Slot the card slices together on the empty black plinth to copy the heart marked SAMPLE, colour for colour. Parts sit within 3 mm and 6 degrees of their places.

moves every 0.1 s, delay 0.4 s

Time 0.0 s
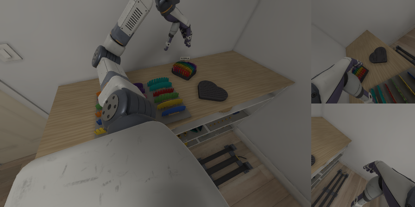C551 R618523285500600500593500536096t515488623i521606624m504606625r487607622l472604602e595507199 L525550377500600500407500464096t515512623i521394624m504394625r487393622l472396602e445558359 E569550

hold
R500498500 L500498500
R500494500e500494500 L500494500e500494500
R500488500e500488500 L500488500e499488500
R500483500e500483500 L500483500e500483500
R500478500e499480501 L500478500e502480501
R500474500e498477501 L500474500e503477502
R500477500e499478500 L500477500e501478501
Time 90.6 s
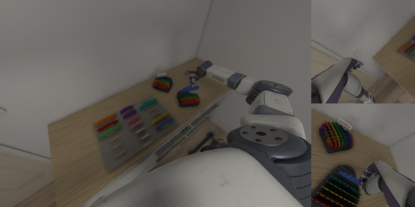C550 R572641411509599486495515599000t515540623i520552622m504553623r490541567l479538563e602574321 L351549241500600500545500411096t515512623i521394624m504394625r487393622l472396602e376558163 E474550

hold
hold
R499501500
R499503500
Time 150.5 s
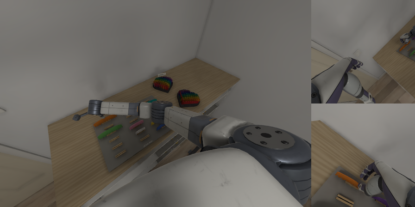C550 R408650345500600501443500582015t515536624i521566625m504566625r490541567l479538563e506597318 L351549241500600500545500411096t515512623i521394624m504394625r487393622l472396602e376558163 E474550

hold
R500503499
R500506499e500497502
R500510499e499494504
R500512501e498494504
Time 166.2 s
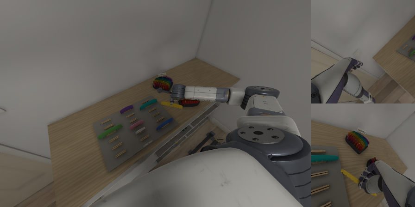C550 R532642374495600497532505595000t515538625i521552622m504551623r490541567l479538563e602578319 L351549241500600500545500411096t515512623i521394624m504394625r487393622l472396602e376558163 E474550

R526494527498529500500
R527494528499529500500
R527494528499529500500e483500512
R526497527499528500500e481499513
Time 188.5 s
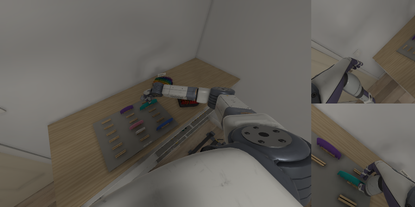C551 R485655382500600500442499582015t515536624i521566626m504566625r490541567l479538563e575589330 L351550241500600500545500411096t515512623i521394624m504394625r487393622l472396602e376558163 E474550

Ri501492498m499496501
Ri501491498m499496501
Ri500492498m500495500
Rt500503500i499493498m500494499
Rt500504499i499493497m501493498
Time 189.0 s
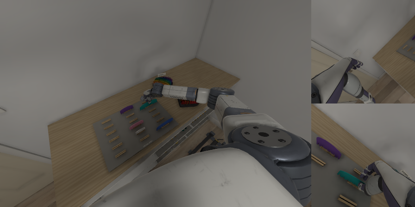C550 R485655382500600500442499582007t516541623i521563625m504563626r490541567l479538563e575589330 L351550241500600500545500411096t515512623i521394624m504394625r487393622l472396602e376558163 E474550

Rt500506498i499492497m500493498
hold
Rt499506497i500492496m500493497
Rm501492496
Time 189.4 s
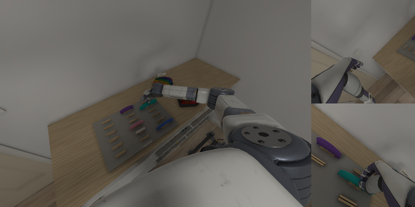C550 R485655382500600500442499582000t516542624i521555623m504556625r490541567l479538563e575589330 L351550241500600500545500411096t515512623i521394624m504394625r487393622l472396602e376558163 E474550

Rt500508497i500492497
Rt501511496i499493497m501493496
hold
R500499500
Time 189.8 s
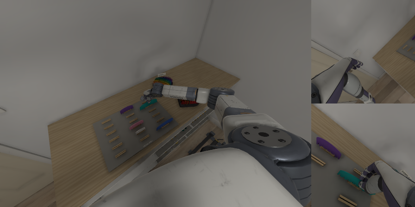C550 R485655382500600500442499582000t515540624i522553622m504553624r490541567l479538563e575589330 L351550241500600500545500411096t515512623i521394624m504394625r487393622l472396602e376558163 E474550

R500493500e501494503
R502486501500502500500
R510479503499509500500
R521476505499517501500
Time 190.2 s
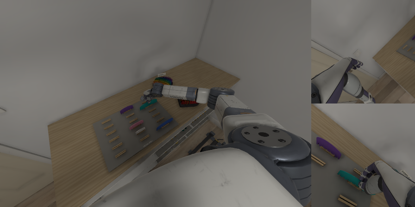C550 R485655382500600500442499582000t515540624i521553622m505552624r490541567l479538563e575589330 L351550241500600500545500411096t515512623i521394624m504394625r487393622l472396602e376558163 E474550

R533478509499523501500
R541484511498526501500
R544485512498528500500
R544485512498528500500e517489496
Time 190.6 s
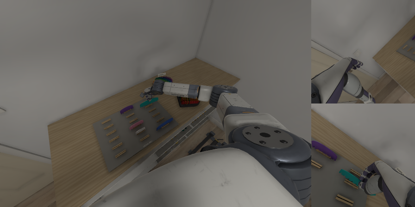C551 R490646384499600500454500589000t516540624i521553622m505552624r490541567l479538563e578586331 L351549241500600500545500411096t515512623i521394624m504394625r487393622l472396602e376558163 E474550

R543485512498527500500
R543485512498527500500
R544486512498527500500
R544486512498527501500
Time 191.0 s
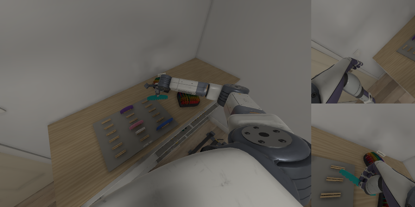C551 R508639389497600498493502600000t516540624i521553622m505552624r490541567l479538563e586582328 L351549241500600500545500411096t515512623i521394624m504394625r487393622l472396602e376558163 E474550

R543485512498527501500
R544485512498527500500
R544485512498527500500e506489500
R543486511499527500500
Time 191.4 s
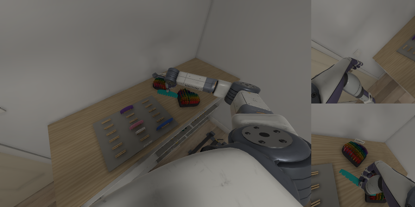C550 R527633394495600497533505594000t516540624i521553622m505552624r490541567l479538563e592579326 L351549241500600500545500411096t515512623i521394624m504394625r487393622l472396602e376558163 E474550

R544485512499527500500
R544487512498527500500
R541497511498527500500
R536509510498527500500
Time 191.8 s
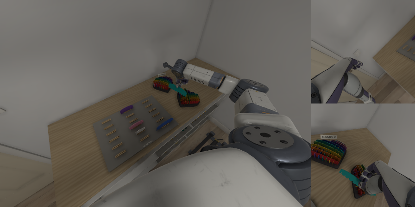C550 R546626399492600497568507573000t516540624i521553622m505552624r490541567l479538563e595575326 L351549241500600500545500411096t515512623i521394624m504394625r487393622l472396602e376558163 E474550

R528523508498526500500
R521533506499524500500
R515531504499519500500
R511522503499513500500
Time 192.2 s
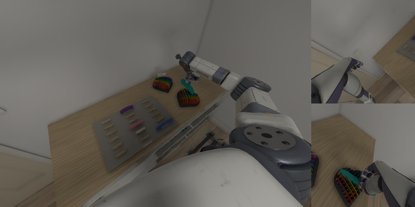C550 R566626404490599498593510534000t516540624i521553622m505552624r490541567l479538563e594574327 L351549241500600500545500411096t515512623i521394624m504394625r487393622l472396602e376558163 E474550

R506511501500507500500
hold
hold
hold
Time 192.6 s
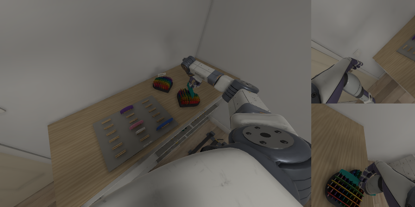C551 R571637406489599499599511511000t516540624i521553622m505552624r490541567l479538563e588579329 L351549241500600500545500411096t515512623i521394624m504394625r487393622l472396602e376558163 E474550

R499500500500499499500
R499502501501496498500e503497499
R498505501502493497500
R499505500502495497500
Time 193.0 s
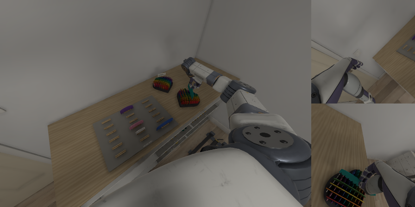C550 R572638406489599499599511508000t516540624i521553622m505552624r490541567l479538563e587580329 L351549241500600500545500411096t515512623i521394624m504394625r487393622l472396602e376558163 E474550

R499505499501498499500
R500506500
R501506500
R500506500
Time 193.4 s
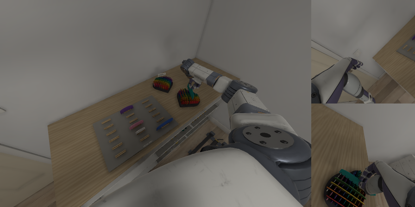C550 R571640406493600501599507515000t516540624i521553622m505552624r490541567l479538563e588579328 L351549241500600500545500411096t515512623i521394624m504394625r487393622l472396602e376558163 E474550

R500506500
R500506500
R500505500
R500505500
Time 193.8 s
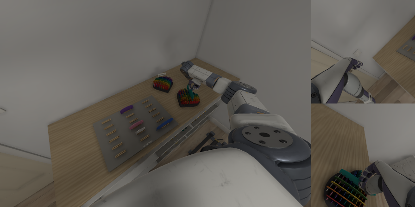C551 R571642406493600501599507516000t516540624i521553622m505552624r490541567l479538563e588580328 L351549241500600500545500411096t515512623i521394624m504394625r487393622l472396602e376558163 E474550

R500506500
R500506500
R500506500
R500506500
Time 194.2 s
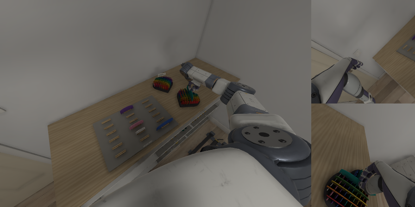C550 R572644406493600501599507516000t516540624i521553622m505552624r490541567l479538563e588581328 L351549241500600500545500411096t515512623i521394624m504394625r487393622l472396602e376558163 E474550

R500506500
R500505500
R500505500
R500506500
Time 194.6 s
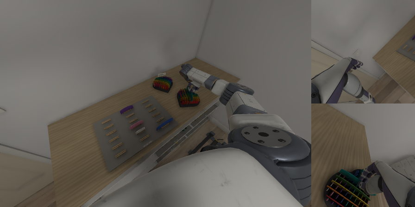C550 R572647406493600501599507516000t516540624i521553622m505552624r490541567l479538563e587582328 L351549241500600500545500411096t515512623i521394624m504394625r487393622l472396602e376558163 E474550

R500506500
R500505500
R500504500
hold
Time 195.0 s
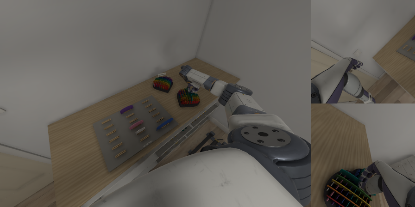C550 R572650406493600501599507516000t516540624i521553622m505552624r490541567l479538563e586583328 L351549241500600500545500411096t515512623i521394624m504394625r487393622l472396602e376558163 E474550

hold
Rt500503499i500497500m499503501
Rt500497500i499504500m500504500
Rt500495500m501504500
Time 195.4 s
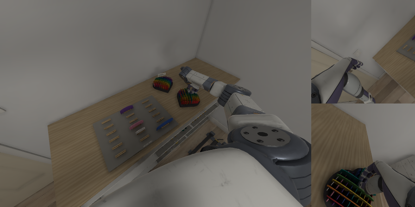C550 R572651406493600501599507516000t516540624i521553622m505552623r490541567l479538563e586584328 L351549241500600500545500411096t515512623i521394624m504394625r487393622l472396602e376558163 E474550

Rt500493500i499504500m501504500
Rt500496500i500504500m500505500
R499500500t500498501i500504500m500505501
Rt500500501i501504500m500506501
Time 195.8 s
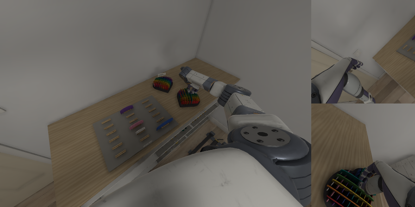C550 R572651406493600501599507516002t515538624i520555622m505555624r490541567l479538563e586584328 L351549241500600500545500411096t515512623i521394624m504394625r487393622l472396602e376558163 E474550

R499500500t500501501i501504500m500506501
Rt499501501i501505500
Ri500505500
hold
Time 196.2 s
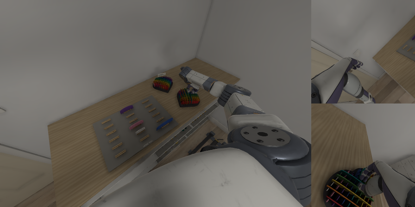C550 R572651406493600501599507516009t516537624i520560622m505561624r490541567l479538563e585584328 L351549241500600500545500411096t515512623i521394624m504394625r487393622l472396602e376558163 E474550

Rt500498500
hold
R500499500t501497499
R500493500t501495499
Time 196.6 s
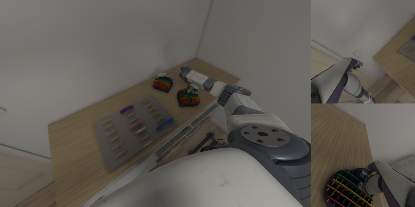C550 R571651406493600501599507516012t515538624i521566623m505566625r490541567l479538563e586584328 L351549241500600500545500411096t515512623i521394624m504394625r487393622l472396602e376558163 E474550

R498486499500498500500t501494499
R492483490500489500500t500497500i500500501
R485485480501480499500t500501501i500498501
R478493471501474499500t499503501i500497500m499500500
R474500467501472500500i500498501e528489484
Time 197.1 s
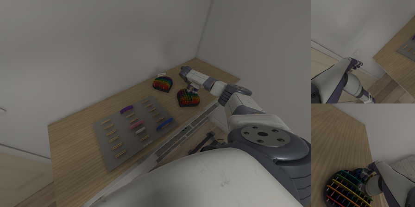C551 R571648406493600501598507517017t516534623i521566623m505566625r490541567l479538563e587583328 L351549241500600500545500411096t515512623i521394624m504394625r487393622l472396602e376558163 E474550

R473503466500471500500
R473504466500471499500
R473504467500471499500i500501501
R473504466500471500500i500502501
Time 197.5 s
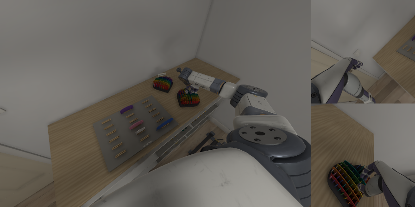C550 R562645395494600500586505550015t515535624i521564623m504566625r490541567l479538563e599579322 L351549241500600500545500411096t515512623i521394624m504394625r487393622l472396602e376558163 E474550

R474503466501472500500
R473503466501472500500
R472503466501471500500
R473504466500471500500
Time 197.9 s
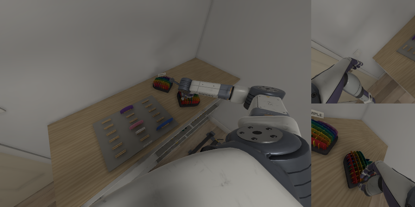C551 R551646380496600499557503582015t515535624i521565625m504566625r490541567l479538563e606575316 L351549241500600500545500411096t515512623i521394624m504394625r487393622l472396602e376558163 E474550

R473503467500472500500
R473503466501471499500
R474503467501472499500
R473504466500472500500e501497500
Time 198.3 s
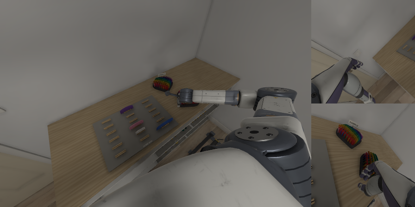C550 R539647365497600499517502599015t515535624i521566625m504566625r490541567l479538563e611573312 L351549241500600500545500411096t515512623i521394624m504394625r487393622l472396602e376558163 E474550

R473504466500472500500
R474503468501472500500
R478502473501477500500
R484501480500485500500
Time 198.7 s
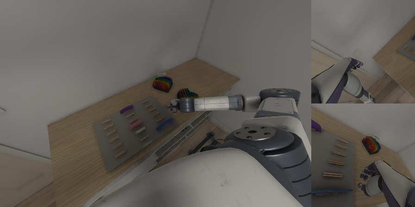C550 R526649348500600499469501595015t515535624i521566625m504566625r490541567l479538563e612573311 L351549241500600500545500411096t515512623i521394624m504394625r487393622l472396602e376558163 E474550

R491501489500492500500
hold
hold
hold
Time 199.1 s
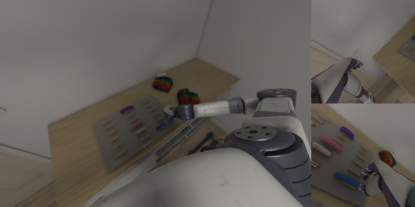C550 R518650338500600500444500583015t515535624i521566625m504566625r490541567l479538563e611575312 L351549241500600500545500411096t515512623i521394624m504394625r487393622l472396602e376558163 E474550

R498503501499501501500
R497506502
R497507501
R499507501
R500508500
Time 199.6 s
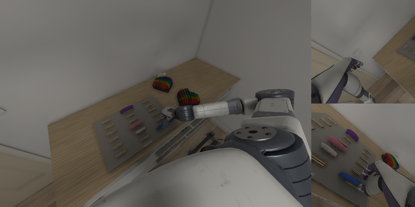C550 R516651338500600500442500582015t515535624i521566625m504566625r490541567l479538563e610575312 L351549241500600500545500411096t515512623i521394624m504394625r487393622l472396602e376558163 E474550

R500509500
hold
hold
hold
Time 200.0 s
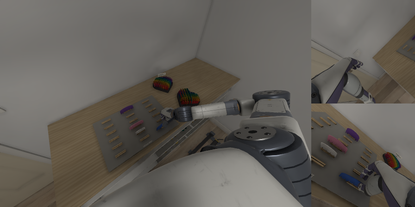C550 R516654338499600500443500582015t515535624i521566625m504566625r490541567l479538563e609577312 L351549241500600500545500411096t515512623i521394624m504394625r487393622l472396602e376558163 E474550

Rt501508499i501496500m500496501
Ri501492498
hold
Ri500492498m500495500
Ri499494499m500494499
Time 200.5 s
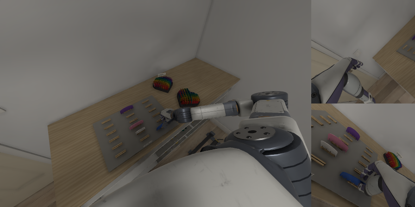C550 R516655338499600500442500582010t515539624i521564625m504564626r490541567l479538563e609578312 L351549241500600500545500411096t515512623i521394624m504394625r487393622l472396602e376558163 E474550

Rt500503499i499494498m500494498
Rt500504499i499493498m500493498
Rt500506498i499492497
Rt500507497i500492496m500494498
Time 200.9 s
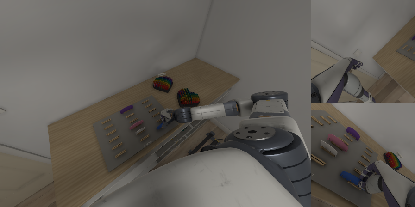C550 R516655338499600500442500582000t516542624i521556624m504558625r490541567l479538563e609578312 L351549241500600500545500411096t515512623i521394624m504394625r487393622l472396602e376558163 E474550

Rt500509496i500492496m501493497
Rt501510496m501493496
Rt501513496m501492496
R500499500
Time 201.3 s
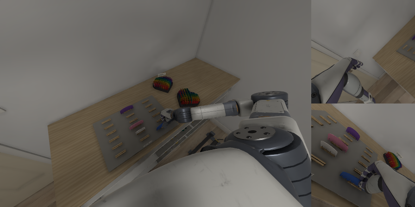C550 R516655338499600500443500582000t515541624i521554623m504554625r490541567l479538563e609578312 L351549241500600500545500411096t515512623i521394624m504394625r487393622l472396602e376558163 E474550

R500493500
R501486502500502500500
R507481508499510500500
R515480515499518500500
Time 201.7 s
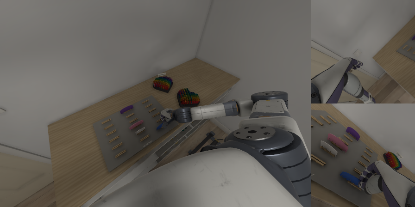C550 R516655338499600500442500582000t516541624i522553622m504553624r490541567l479538563e609578312 L351549241500600500545500411096t515512623i521394624m504394625r487393622l472396602e376558163 E474550

R522484523499523500500
R526489528499526500500
R528492531498527500500
R528492531498527501500
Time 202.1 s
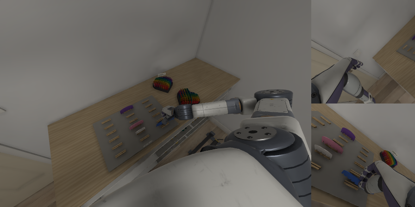C550 R519647341499600499455501589000t516541624i522553622m504552624r490541567l479538563e611574312 L351549241500600500545500411096t515512623i521394624m504394625r487393622l472396602e376558163 E474550

R529492531499527500500
R529492530499527500500
R528492531499527500500e497496505
R528492531499527500500
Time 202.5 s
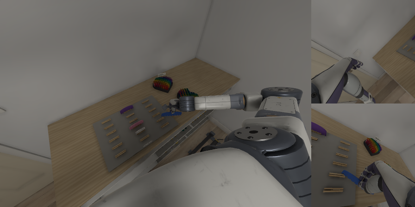C551 R531643354497600497493503600000t516541624i522553622m504552624r490541567l479538563e612571311 L351549241500600500545500411096t515512623i521394624m504394625r487393622l472396602e376558163 E474550

R528492531498527500500
R528492531498527500500
R528491530499527500500
R528492529499527500500
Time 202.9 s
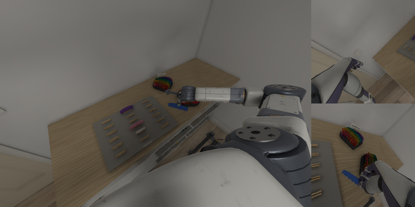C550 R543640368495600497533505594000t516541624i522553622m504552624r490541567l479538563e611570313 L351549241500600500545500411096t515512623i521394624m504394625r487393622l472396602e376558163 E474550

R528492530499527500500
R527492531499526500500
R528492531499526500500
R528494530499527500500
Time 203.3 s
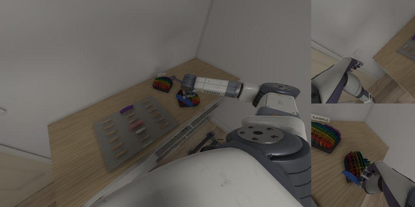C550 R556636381493600496569507572000t516541624i522553622m504552624r490541567l479538563e608571316 L351549241500600500545500411096t515512623i521394624m504394625r487393622l472396602e376558163 E474550

R526502529499526500500e478506517
R524510526499525500500
R519514520499520499500
R513514514499514499500
